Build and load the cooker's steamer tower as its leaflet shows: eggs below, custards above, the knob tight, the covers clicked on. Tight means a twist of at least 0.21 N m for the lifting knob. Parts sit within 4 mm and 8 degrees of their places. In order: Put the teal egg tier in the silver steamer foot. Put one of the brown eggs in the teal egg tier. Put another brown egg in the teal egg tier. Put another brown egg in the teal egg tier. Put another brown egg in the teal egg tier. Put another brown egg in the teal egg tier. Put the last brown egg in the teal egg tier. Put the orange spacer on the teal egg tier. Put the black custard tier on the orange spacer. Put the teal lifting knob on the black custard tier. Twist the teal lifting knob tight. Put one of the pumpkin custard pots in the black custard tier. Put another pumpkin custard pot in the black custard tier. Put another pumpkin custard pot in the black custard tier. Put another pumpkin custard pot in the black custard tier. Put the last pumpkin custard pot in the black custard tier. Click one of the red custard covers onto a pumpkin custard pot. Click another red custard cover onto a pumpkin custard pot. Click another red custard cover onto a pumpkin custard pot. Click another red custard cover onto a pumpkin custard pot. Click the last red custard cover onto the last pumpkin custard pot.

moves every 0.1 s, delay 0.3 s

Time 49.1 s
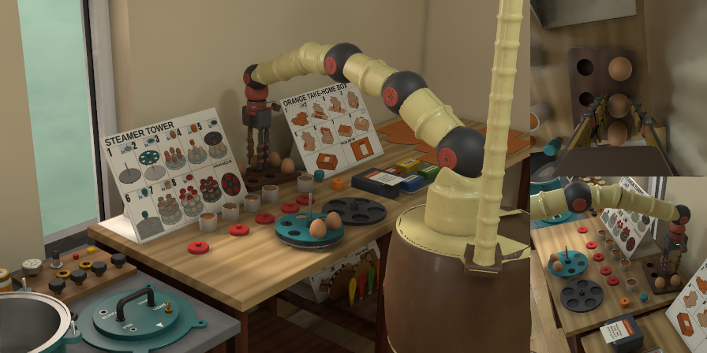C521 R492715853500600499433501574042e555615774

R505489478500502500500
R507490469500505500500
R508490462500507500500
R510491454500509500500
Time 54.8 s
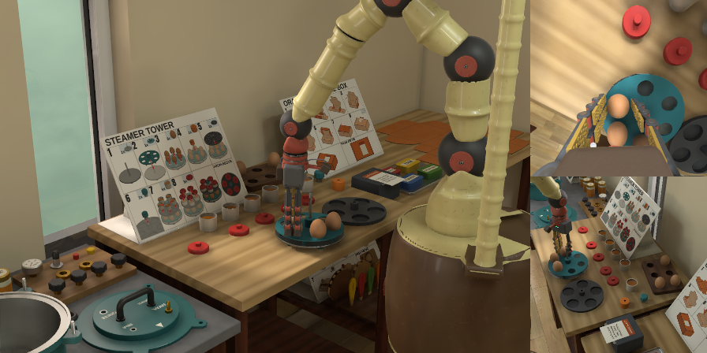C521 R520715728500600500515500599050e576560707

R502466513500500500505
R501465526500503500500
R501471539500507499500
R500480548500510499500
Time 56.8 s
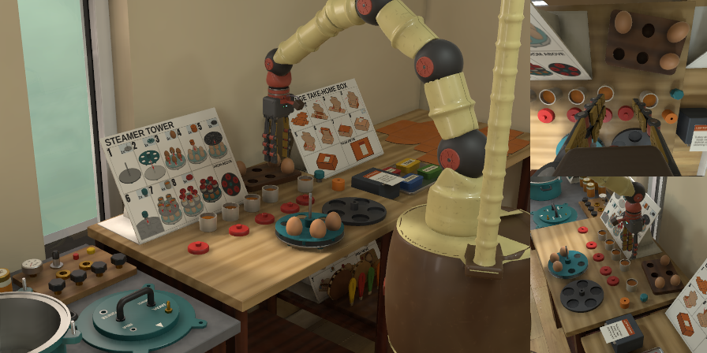C521 R508694812501600498567501574055e570573745

R463500535
R466501532
R471505527
R480513518
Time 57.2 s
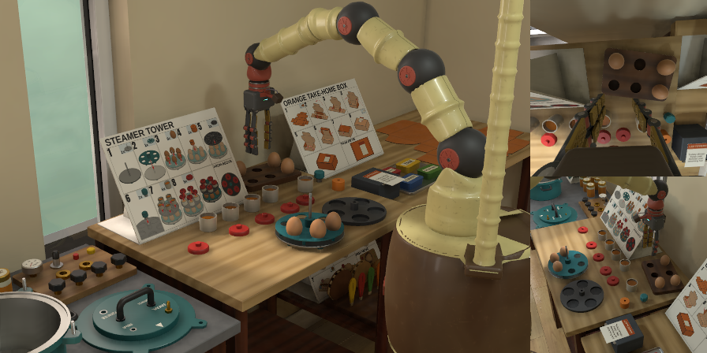C521 R491694832501600499569500573055e557593760

R489519509
R496519502
R499513499
R501506498
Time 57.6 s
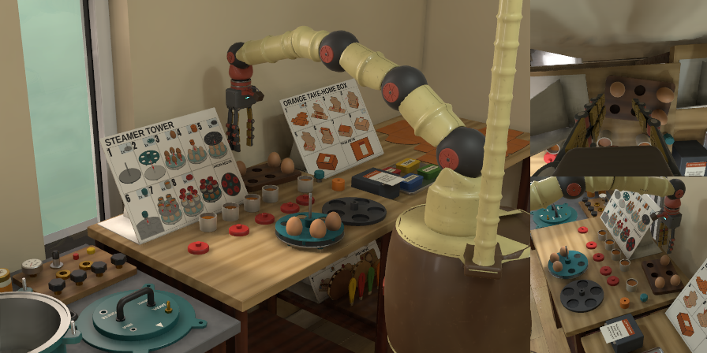C521 R480698842501600499569500573055e550608766

R501501498500500501500
hold
hold
hold
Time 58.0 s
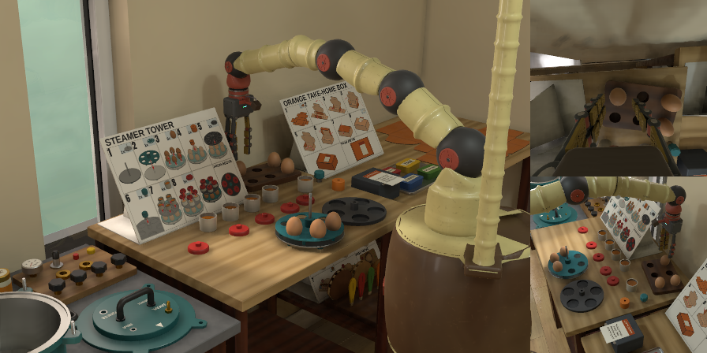C521 R479704843501600500569500573055e549612767

hold
R501498497
R502497496
hold
hold
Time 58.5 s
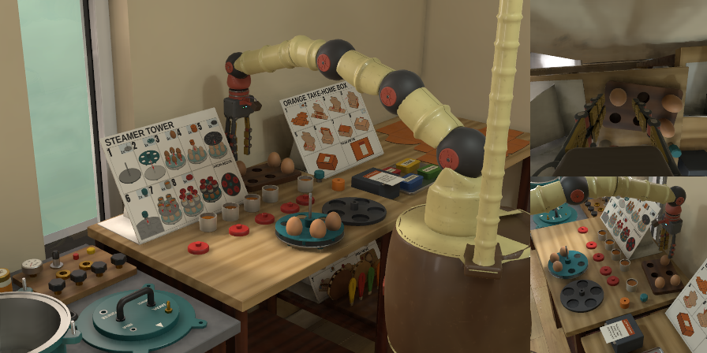C521 R479705843500600499569501573055e549612767

hold
R500504498
R500510498
R501516498
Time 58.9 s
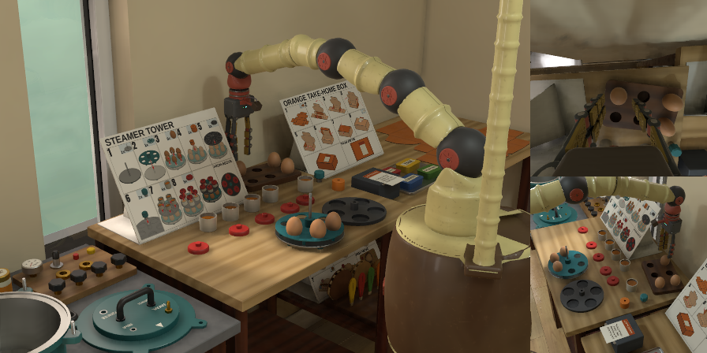C521 R479704842500600499569501573055e549611767

R501518499
R501519499
R501517499
R501511498
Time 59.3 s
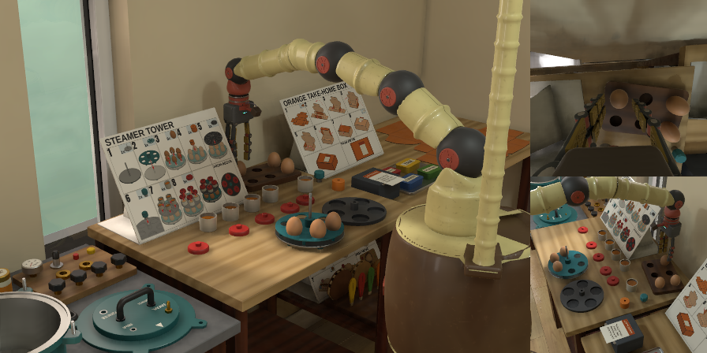C521 R478711842500600499569501573055e548615768

R501506498
hold
hold
R501498498500500500482
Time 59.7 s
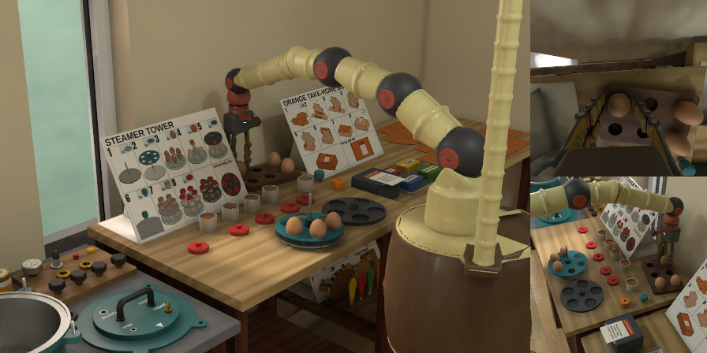C521 R478717842500600499569501573055e548617768

hold
hold
hold
hold
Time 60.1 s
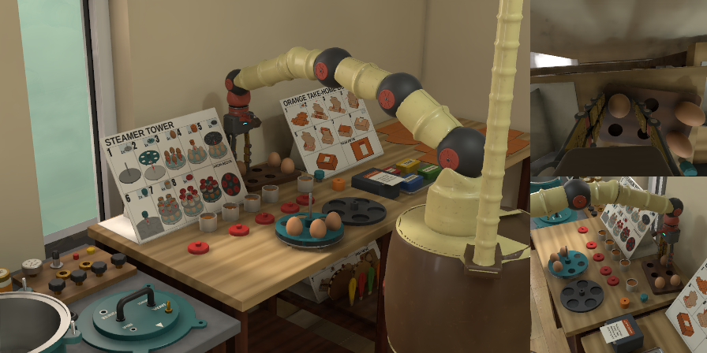C521 R478718842500600499569501573055e548618768

hold
hold
hold
hold
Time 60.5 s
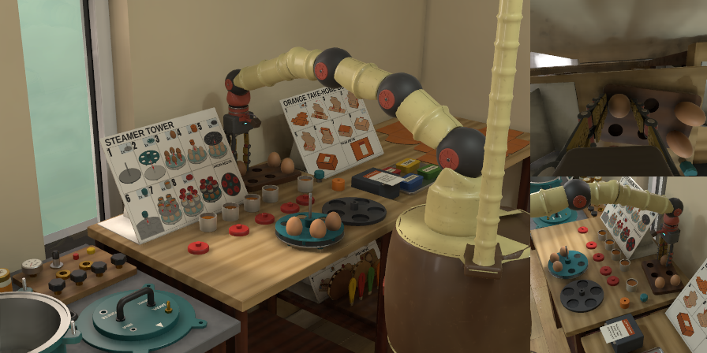C521 R478718842500600499569500573045e548618768

R501498498500500500494
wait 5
R502496498
R502493498
R502490499
R502488499
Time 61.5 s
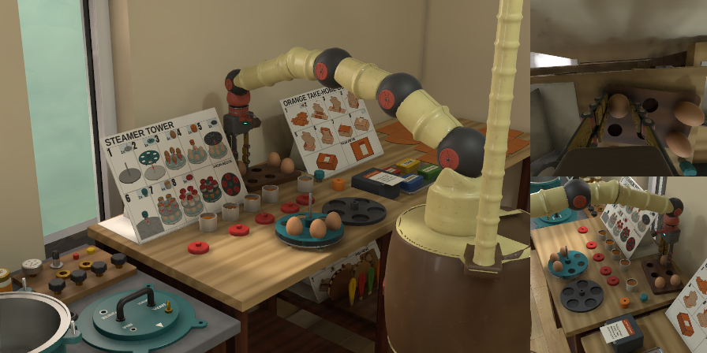C521 R478718842500600499569500573042e548618768

R502486498
R504485496
R508486491
R513488486
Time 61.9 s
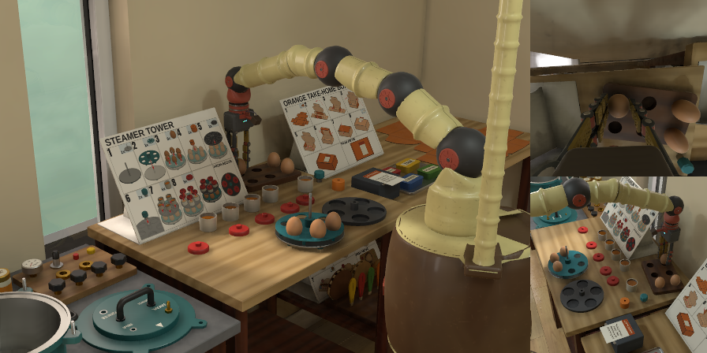C521 R479715842500600499569501573042e548616768

R516489478500502500500
R518489471500504500500
R520491463500505500500
R521492457500506499500
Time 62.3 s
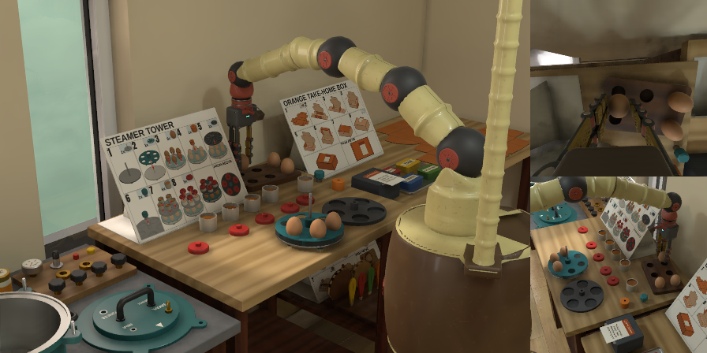C521 R482710838500600500569500572042e552604764

R522493452499506499500
R521494450499507499500
R521495450499507500500
R520496450499507500500
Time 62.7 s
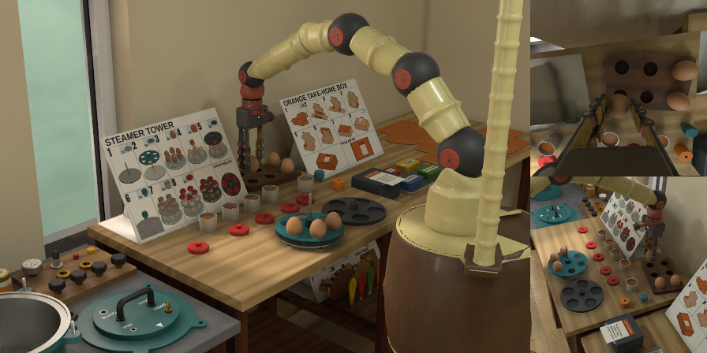C521 R490707825500600500574500567042e557591756

R519496449499506499500
R518497448499506499500
R517498448499507500500
R517498448499507500500
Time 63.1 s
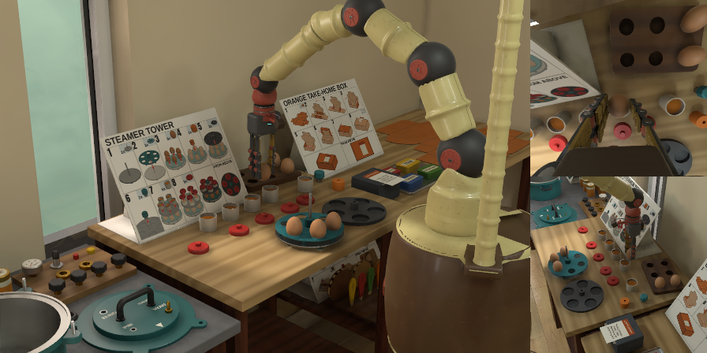C521 R499706803499600500580500559042e564577743

R516498448499507499500
R515500448499507499500
R514501448499506500500
R513501449499506500500
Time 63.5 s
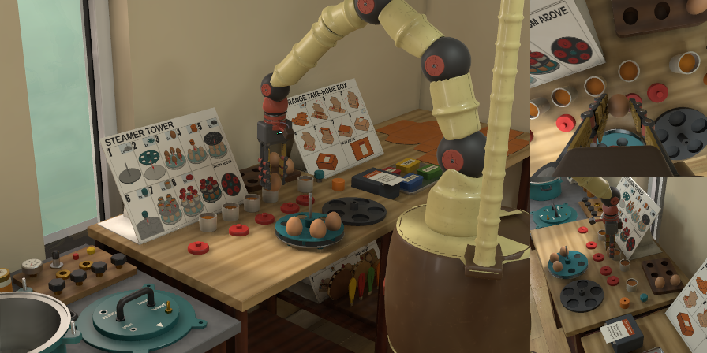C521 R507706781499600501586500551042e570568731

R510502454499506500500
R507503460499505500500
R504504468499503500500
R502505475499502500500
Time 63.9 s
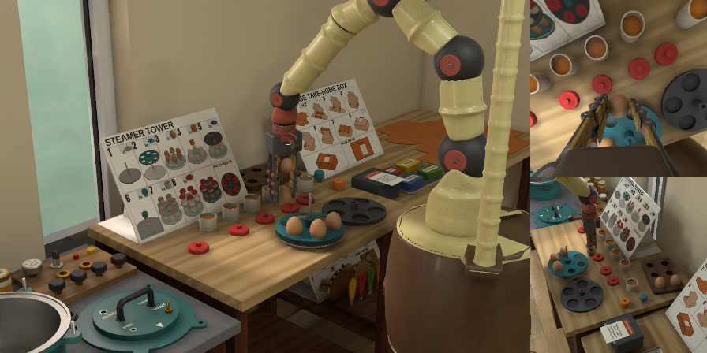C521 R514707757500600501591500541042e576561717

R499506484
R499506491
R500504496
R501500499
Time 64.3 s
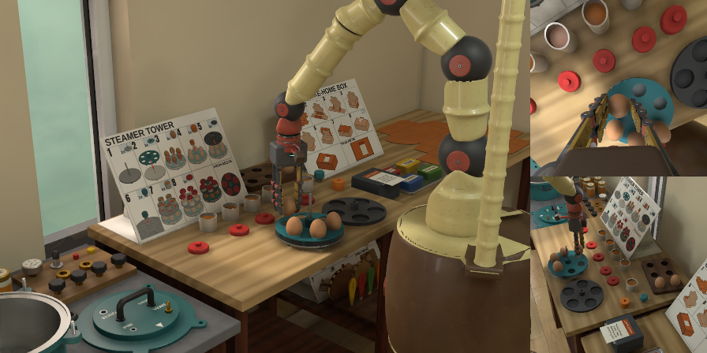C521 R516709745500600500593500537042e577560713

hold
hold
hold
hold
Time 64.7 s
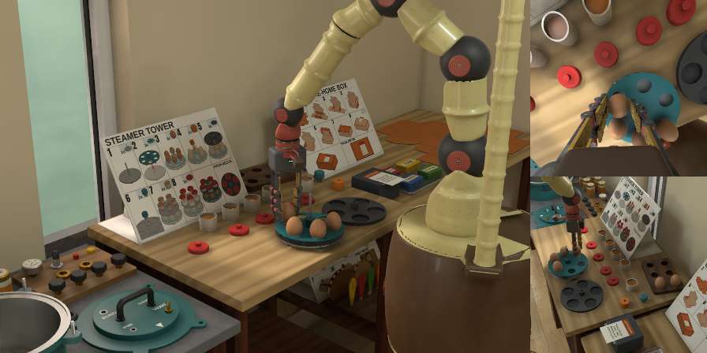C521 R515711742500600500593500537042e575561713

R500499501
R500499502
hold
hold
hold
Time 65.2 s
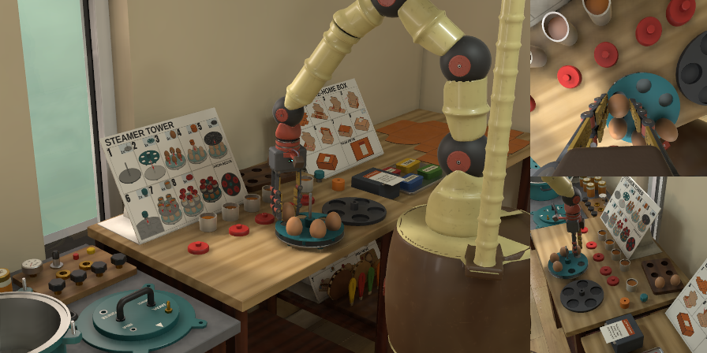C521 R515711742500600500593500537042e575561713

R502499500
R502502500
R502504500
R501504500
R501503500
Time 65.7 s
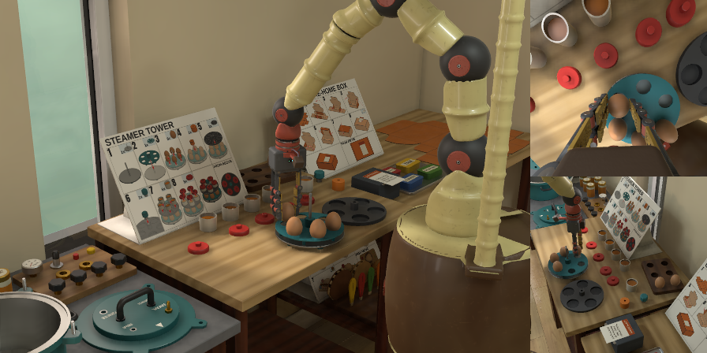C521 R515712743500600500593500537042e575562713

R501504500
R501503500
R501502500
R501500500500500500510
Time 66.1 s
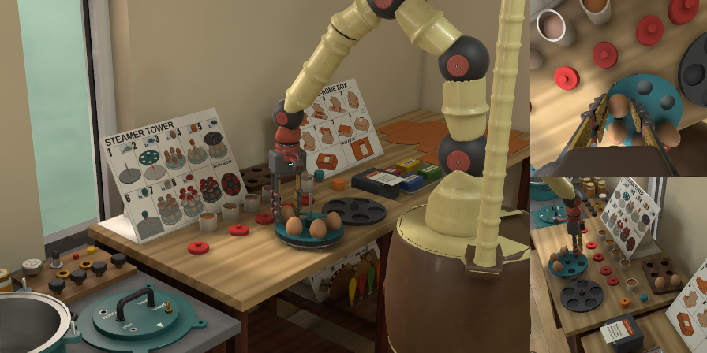C521 R515714743500600500593500537042e574563714

R501499500500500500508
hold
hold
hold
hold
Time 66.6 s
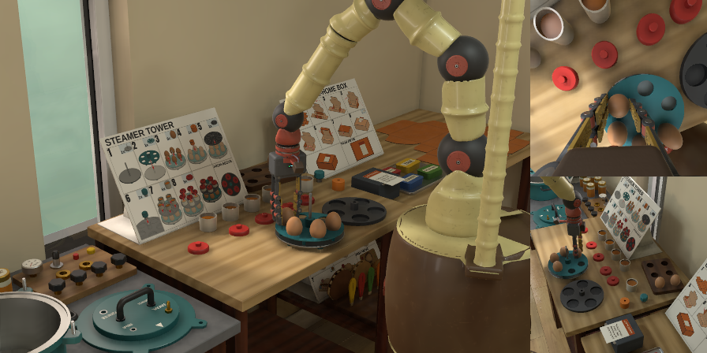C521 R515715743500600500593500537042e573563714

hold
hold
hold
hold
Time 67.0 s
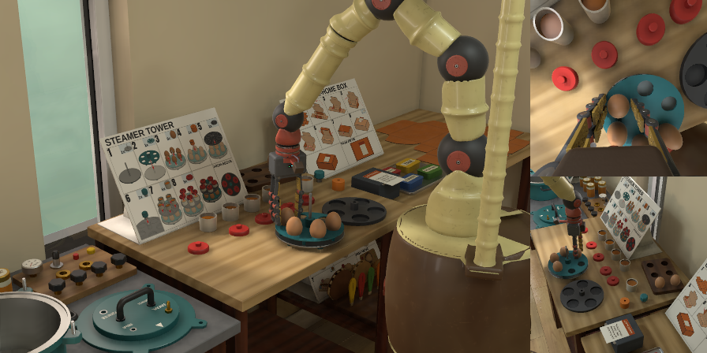C521 R515715743500600500593500537050e573563714

R501492500
R501484500500500500505
R501473504500501500500
R502465509500502500500
R502462521500502500500
R502466533500503500500
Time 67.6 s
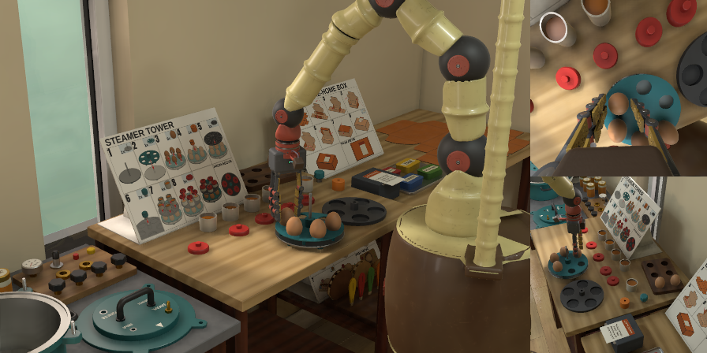C521 R515711743500600500593500537050e575562713

R502474543500504500500
R503481548500503499500
R503486551500503499500
R503491552500504500500
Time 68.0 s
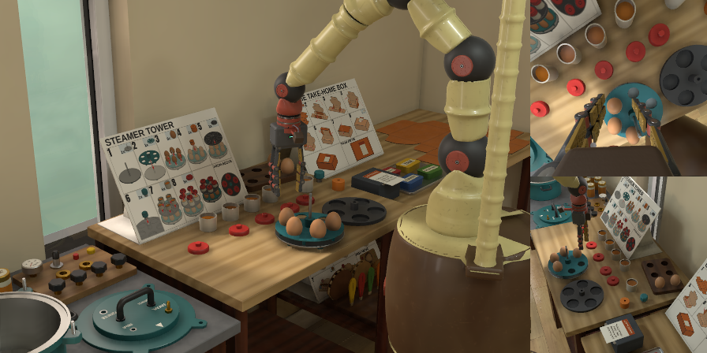C521 R515696754499600500594501533055e582557713

R503494552501504500500
R504496551501503500500
R503498551501503500500
R503500551501503500500
